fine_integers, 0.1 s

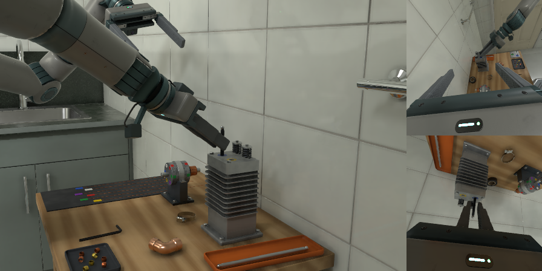R 660 388 204, 49 64 -59, -79 61 1, 20. L 459 575 397, 72 -44 -54, -61 -77 -17, 128. Camera 853 -468 403, -25 95 -21, 97 26 0
65964,38798,20368,-9890,20246,5100,1955,45939,57544,39676,24296,-9722,14153,12800

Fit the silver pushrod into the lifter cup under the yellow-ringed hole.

65159,37805,21331,-9888,20247,5101,1955,45927,57550,39670,24297,-9732,14165,12800
